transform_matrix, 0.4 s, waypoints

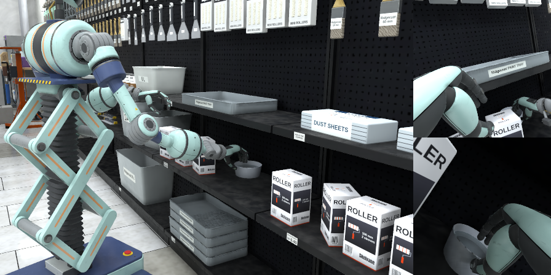R 596 -483 524, 57 -8 -82, 80 -14 58, 34, tips 15 22 124, 21 71 125, 4 71 125, -12 72 122. L 451 -152 757, 15 -65 -75, -73 44 -53, 34, tips 15 -22 124, 21 -71 126, 4 -71 125, -12 -72 121. Camera -800 -1493 1008, 74 64 -21, 65 -76 0
right matrix: 0.162 0.805 0.571 0.596 0.987 -0.138 -0.084 -0.483 0.011 0.577 -0.817 0.524; gripper: 0.034; thumb: 0.015 0.022 0.124; index: 0.021 0.071 0.125; middle: 0.004 0.071 0.125; ring: -0.012 0.072 0.122
left matrix: -0.669 -0.728 0.152 0.451 -0.625 0.439 -0.645 -0.152 0.403 -0.527 -0.749 0.757; gripper: 0.034; thumb: 0.015 -0.022 0.124; index: 0.021 -0.071 0.126; middle: 0.004 -0.071 0.125; ring: -0.012 -0.072 0.121

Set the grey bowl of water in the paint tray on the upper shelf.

right matrix: 0.161 0.804 0.572 0.598 0.987 -0.144 -0.075 -0.485 0.022 0.576 -0.817 0.483; thumb: 0.015 0.023 0.124; index: 0.021 0.072 0.125
left matrix: -0.669 -0.728 0.152 0.451 -0.625 0.439 -0.645 -0.152 0.403 -0.527 -0.748 0.757; thumb: 0.015 -0.021 0.124; middle: 0.005 -0.071 0.126
